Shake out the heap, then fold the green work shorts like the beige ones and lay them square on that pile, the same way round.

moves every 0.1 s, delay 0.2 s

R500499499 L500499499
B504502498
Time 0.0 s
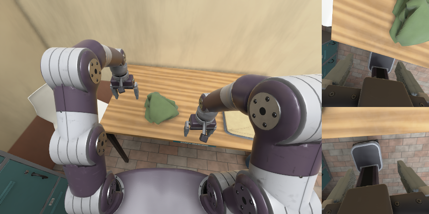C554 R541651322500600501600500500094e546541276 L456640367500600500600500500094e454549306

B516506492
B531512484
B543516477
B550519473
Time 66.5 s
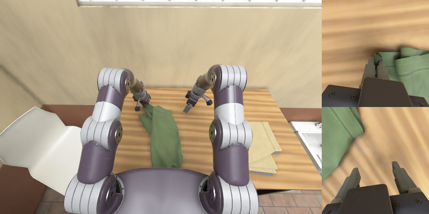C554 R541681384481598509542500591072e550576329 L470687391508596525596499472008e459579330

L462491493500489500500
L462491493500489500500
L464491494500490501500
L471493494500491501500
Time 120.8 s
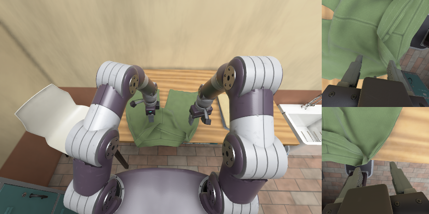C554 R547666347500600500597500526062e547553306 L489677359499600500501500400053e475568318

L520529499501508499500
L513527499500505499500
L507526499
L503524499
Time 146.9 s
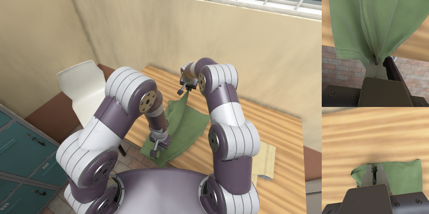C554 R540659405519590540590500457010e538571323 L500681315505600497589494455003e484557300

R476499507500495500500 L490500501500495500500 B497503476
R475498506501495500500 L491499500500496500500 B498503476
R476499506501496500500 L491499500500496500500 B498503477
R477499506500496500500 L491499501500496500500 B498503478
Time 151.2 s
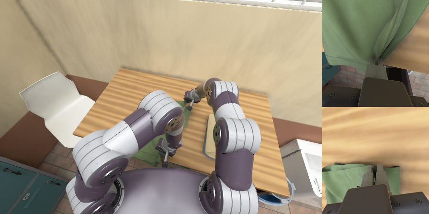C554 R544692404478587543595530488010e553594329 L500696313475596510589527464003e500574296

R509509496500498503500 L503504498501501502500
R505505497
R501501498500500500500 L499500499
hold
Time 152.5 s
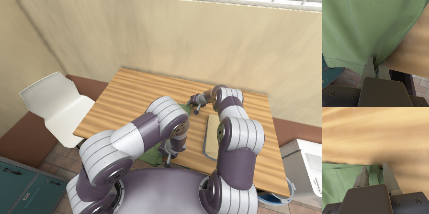C554 R551698402473586543593535490035e559599328 L501699313471595512588531463032e502577295

R512476489500500499506 L501476501497501492504
R512473486498500496500 L496473503495505491500
R510474485495500493503 L491475505494510491504
R510474484492500491500 L488476506494513491500
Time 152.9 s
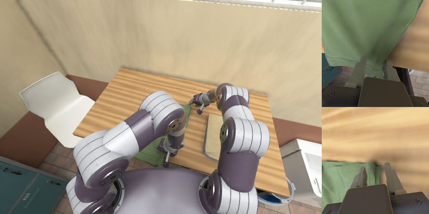C554 R556691399473586543594534490041e561591325 L502692313480598509589522461040e496568296

R510475484491500490503 L486477507494514492504
R509475483492499490500 L485478507495515492500
R508477483493499491503 L484480506495515493503
R507480484494498493500 L482484505497516496500
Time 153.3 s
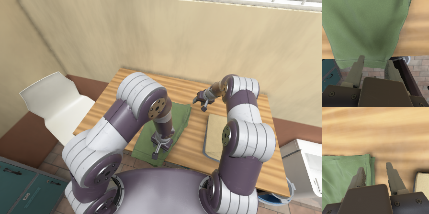C554 R561680393485593535597521487047e560578323 L497682316494600503582507443048e485557299

R506485485495498495503 L479488503499518498500
R505487485496497496500 L478490503500519500500
R505488485497497497503 L478490503500518501505
R505488485497497497500 L478491503500518501500
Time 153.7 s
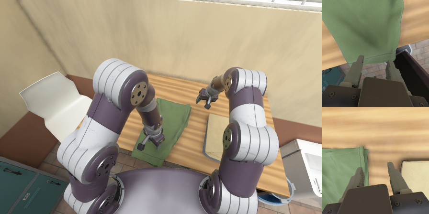C554 R564672386493596527599511489053e559571319 L488675319500600501563500423051e476552300

R505488486497497497503 L478491503500518500503
R504487486497497497500 L478490503500519500500
R504487486497497497500 L478490503500519501503
R505487486498497498500 L478491503500518501500
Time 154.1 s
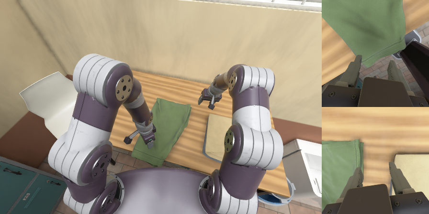C554 R566668380495597523600506493059e559566316 L479671321501600500541500409059e469548298

R505488486498497498505 L478491503500518501503
R505488486497497497500 L478490503500518501500
R505488486497497497500 L478491503500518501500
R504490488498498498500 L482493502500515500500
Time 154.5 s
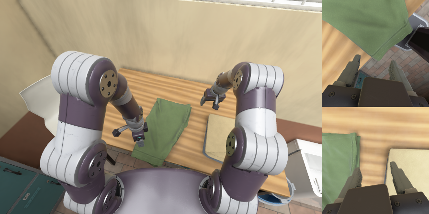C554 R568663376497598521600503497064e559561312 L471668322500600500519500402065e463546296

R503493492498499499500 L487495501500510501500
R501496496499499499500 L493497500500505501500
R500498498499499499503 L498498500
R500499499500500500500
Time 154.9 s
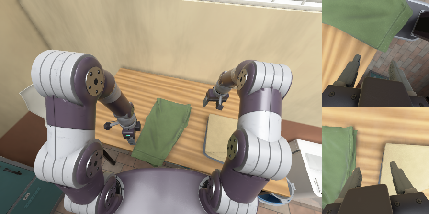C554 R570660372500598518600500500064e559559309 L465665323500600500501500400065e459544295

hold
hold
hold
B497499495
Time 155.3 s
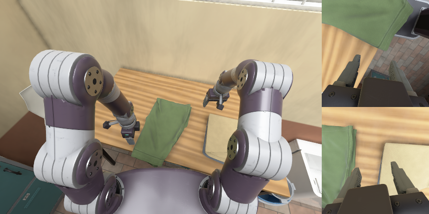C554 R570660372500598518600500500067e559559309 L465665323500600500500500400065e459544295

B487497482
B473494464
B462493449
B456492440
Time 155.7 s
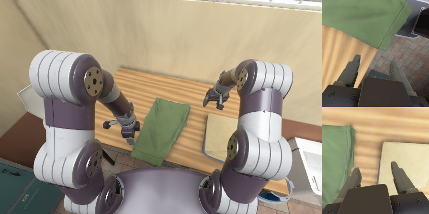C554 R571660370500599517600500500067e561559303 L465666322500600500500500400065e462544291

B455491439
B461492447
B472494461
B486497480
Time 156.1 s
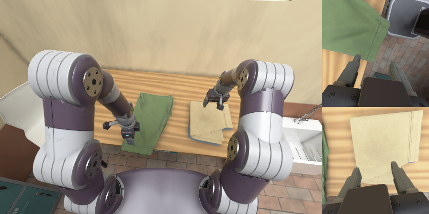C553 R570659372499598518600501500067e560559308 L465665324500600501500501400065e460544295

hold
hold
hold
hold
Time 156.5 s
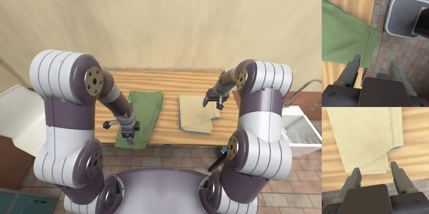C554 R570660372500598518600500500067e559559310 L465665324500600500500500400065e459544296

hold
hold
hold
hold
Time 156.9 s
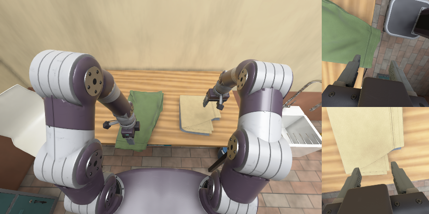C554 R570660372500598518600500500067e559559310 L465665323500600500500500400065e459544295

L497506500504500499507
L494514500508501499511
Re500499500 L491524500513502498500e497514510
L490530502516502498500
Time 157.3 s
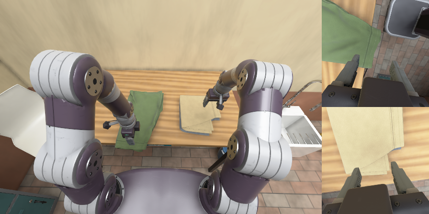C554 R570660372500598518600500500067e559559309 L464668323501600505500505400076e459546296

L488533502518502499500
L486532503519502500500
L486533502520502501500
L487532501519502502500
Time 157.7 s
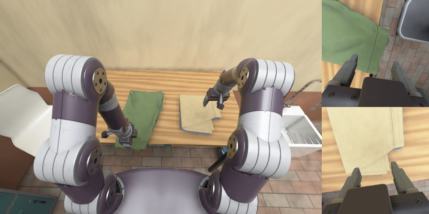C554 R570659372500598518600500500067e559558309 L460679325503597526498526403076e457556307

L490529501515501502500
L493527501510500501500
L496526502506499501500
L498524502
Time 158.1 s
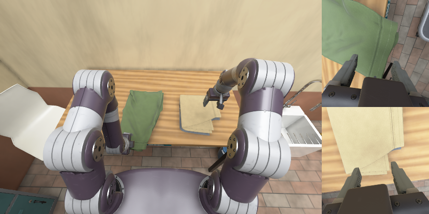C554 R570659372500598518600500500067e559558309 L455692326502588547495547412076e454577318

L500519502501499500500
L500513501500499500500
L500507500
hold
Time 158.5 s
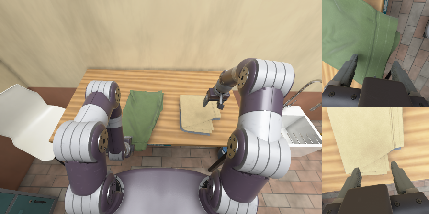C554 R570659372500598518600500500067e559558309 L455702327501587550496550413076e454587322

hold
hold
L499501499
L499504499500500500495
L500505499
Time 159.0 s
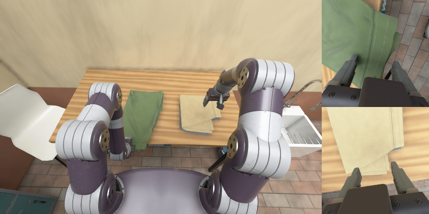C554 R570659372500598518600500500067e559558309 L455703327500587550496550413076e455588322

L500503500500500500484
L500501500
L500500500500500500490
L500499500500500500490
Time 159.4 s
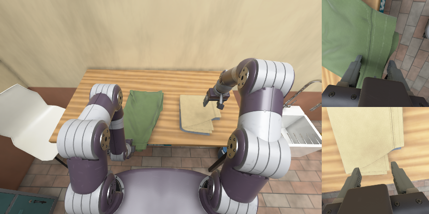C554 R570659372500598518600500500067e559558309 L455704327500587550496550413054e455590323

L500498500500500500490
L499497500500500500490
L499495499500500500490
L500495499501500500490
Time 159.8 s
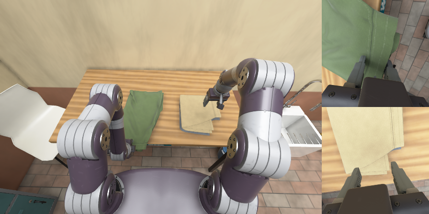C554 R570659372500598518600500500067e559558309 L455704328500587550496550413035e455589323

L500495499500500500490
L500496499500500500490
L500497500500500500492
L500499500500500500492
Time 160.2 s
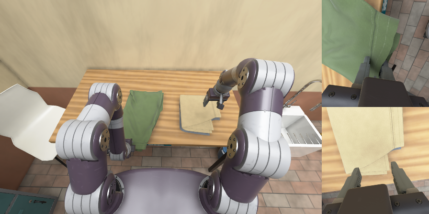C554 R570659372500598518600500500067e559558309 L455702328500587550496550413015e455587322

L500499499500500500494
L500500499500500500494
L500500499500500500495
hold
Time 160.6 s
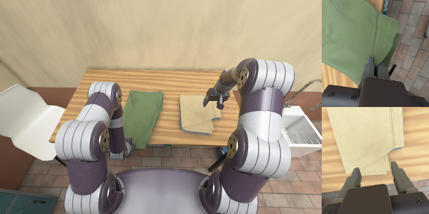C554 R570659372500598518600500500067e559558309 L455702328500587550496550413010e455587322

hold
L499496500
L499492501498500499500
L500486503497500499500
L500482505496499500500
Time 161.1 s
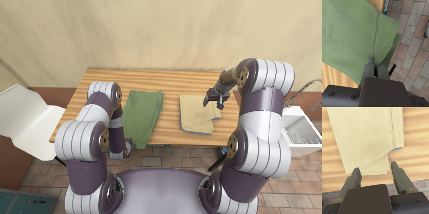C554 R570659372500598518600500500067e559558309 L455700328501588548496548412010e454585321

L500480506495499500500
L500479506495499500500
L500479506495500500500
L500480506495500500500
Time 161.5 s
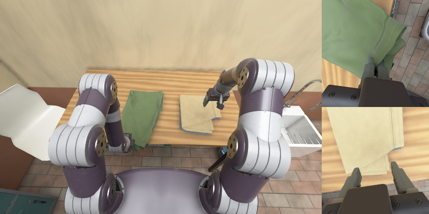C554 R570659372500598518600500500067e559558309 L455693331500590543497543410010e454573317

L499485504496499499500
L499489503497499499500
hold
hold
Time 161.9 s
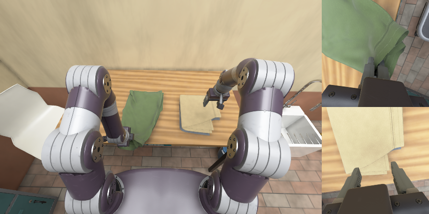C554 R570659372500598518600500500067e559558309 L455686333501593538498538407010e454564313

hold
L500499499
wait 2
L500503497501500501500
L500507495502501501500
L500512493504501500500
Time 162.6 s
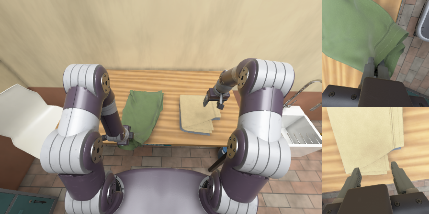C554 R570659372500598518600500500067e559558309 L455686333501593538498538407010e454564313

L500516492505501500500
L500519491506501501500
L500518491506501501500
L500516492505500500500
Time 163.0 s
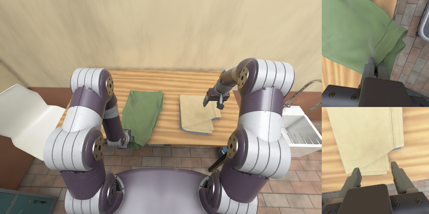C554 R570659372500598518600500500067e559558309 L455693330500590543496543410010e455573317

L500514493503500500510
L500511494502500500503
L500507495502500500520
L500503497
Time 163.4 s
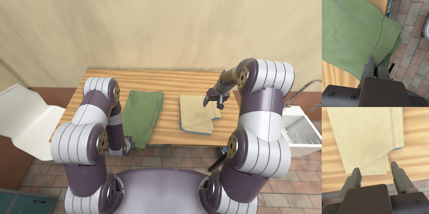C554 R570659372500598518600500500067e559558309 L455699328500588547496547412020e455583321

L500499497500500500540
L500495497500500500528
L499493497500500500522
L499494498
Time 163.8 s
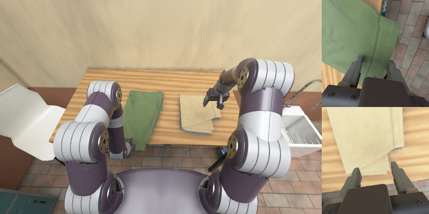C554 R570659372500598518600500500067e559558309 L455700327500587549496549413068e455584321

L500495499
L500497499
L500498499
hold
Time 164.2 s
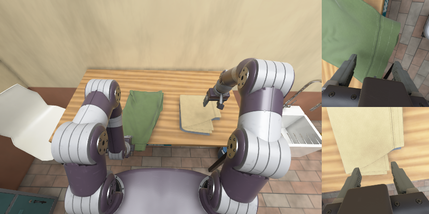C554 R570659372500598518600500500067e559558309 L455698326500587549496549413080e455582320

hold
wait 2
B494500500
B480500500
B464500500
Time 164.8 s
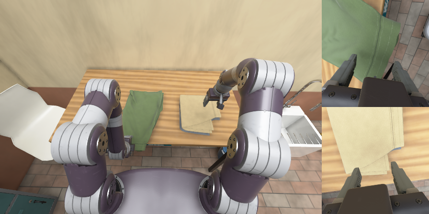C554 R570659371500598517600500500067e559558308 L455698326500587548496548413080e455582319

B454500500
B451500500
B457500500
B472500500
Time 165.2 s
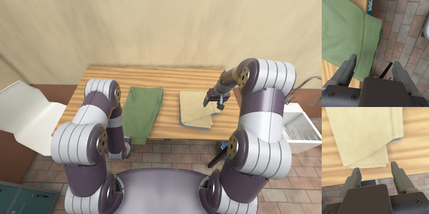C554 R570659371500598518600500500067e559557306 L455697325500587549496549413080e455582317

hold
hold
hold
hold
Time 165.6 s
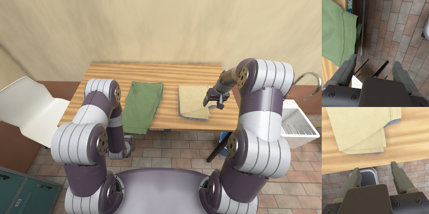C553 R570658373500598518600500500067e559558312 L455697327500587549496549413080e455582322

hold
hold
hold
hold
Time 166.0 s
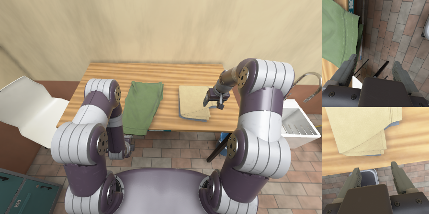C554 R570659372500598518600500500067e559558310 L455697326500587549496549413080e455582320

hold
hold
L500501504503500500503
L500504511506500500509
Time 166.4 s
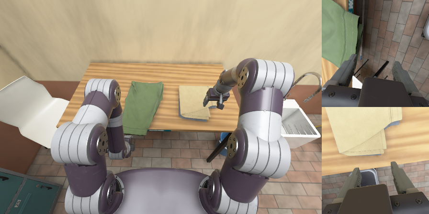C554 R570659372500598518600500500067e559558309 L455698326500587549496549413080e455582320

L499507519510500500500
L499509526514500499500
L500508527516500499500
L500506526517500500500
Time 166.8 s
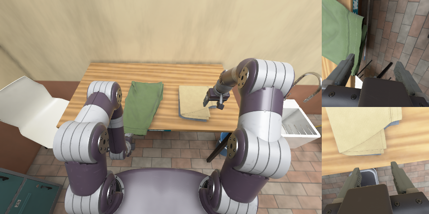C554 R570659372500598518600500500067e559558309 L455701334500580560496560420089e455589322

L500503523517500500500
L500501521517500500500
L500500521517500500500
L500501519517500500500
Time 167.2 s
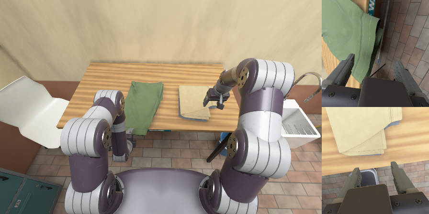C554 R570659372500598518600500500067e559558309 L455702343500566575496575434089e455601323

L500500515514500500500
L500500510509500500500
L500499505505500500500
hold
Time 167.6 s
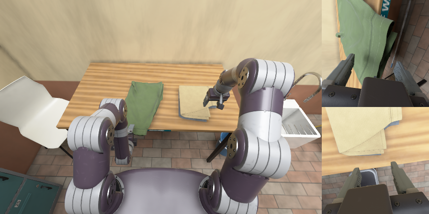C554 R570659372500598518600500500067e559558309 L455703351500548588496588452089e455611323

hold
L500500501500500500496
L500500503500500500477
hold
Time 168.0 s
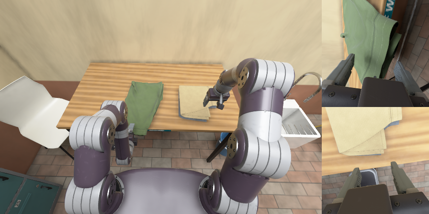C554 R570659372500598518600500500067e559558309 L455703352500547588496588453089e455612323

L500499501500500500481
hold
L500498500500500500481
L500497499
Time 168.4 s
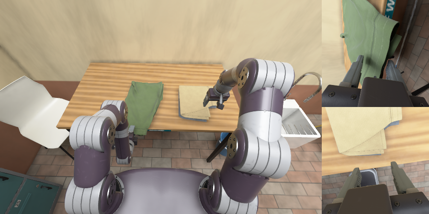C554 R570659372500598518600500500067e559558309 L455703353500547588496588453047e455611323

L500497497500500500490
L499497496500500500472
L499497497
hold
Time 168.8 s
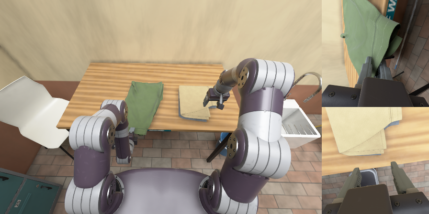C554 R570659372500598518600500500067e559558309 L455702352500547588496588453007e455611323

hold
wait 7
L500500497500500499510
L500501496500500499539
L500502494
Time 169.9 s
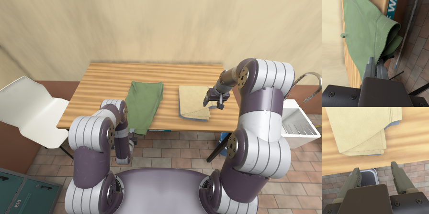C554 R570659372500598518600500500067e559558309 L455702352500547588496588453012e455611323

L500502494501500500532
L500505495
L501508497500500500520
L501508500
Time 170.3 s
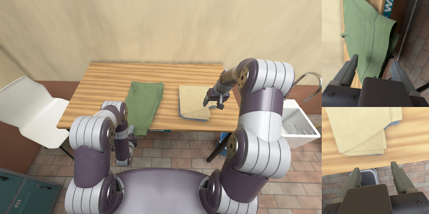C554 R570659372500598518600500500067e559558309 L455704350500546589497589454089e455613323

L501507503
L500504505
L500501505
L499500503
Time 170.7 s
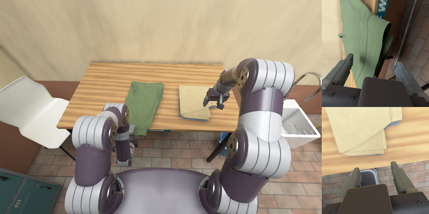C554 R570659372500598518600500500067e559558309 L455707351500547588497588453094e456616323

hold
hold
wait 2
L500499501
L500498504
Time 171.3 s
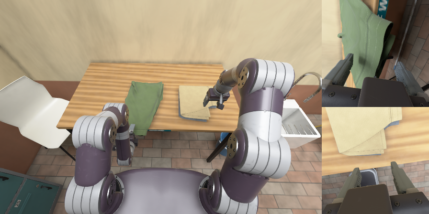C554 R570659372500598518600500500067e559558309 L455707352500547588497588453094e455615323

L500498505
L500498505500501500500
L500499505
L500499505500500500497
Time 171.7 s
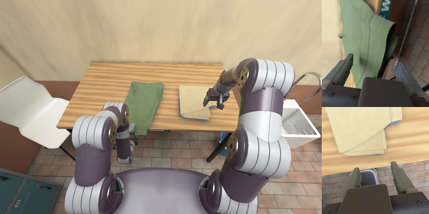C554 R570659372500598518600500500067e559558309 L455706355501547588496588453094e455615324

L500498505
L500497505
L500498505500500500474
L500497503
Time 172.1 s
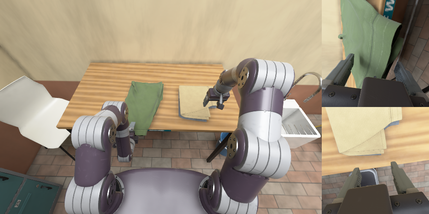C554 R570659372500598518600500500067e559558309 L455706357501547588497588453077e455613324

L500495499
L500494496
L500494496500500500483
L500495496
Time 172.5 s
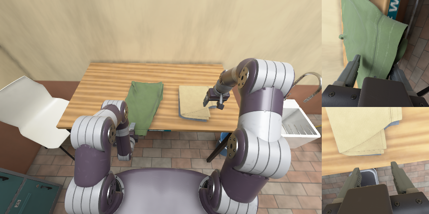C554 R570659372500598518600500500067e559558309 L455705357501547588497588453065e455612324

L500495496
L499496496
hold
hold
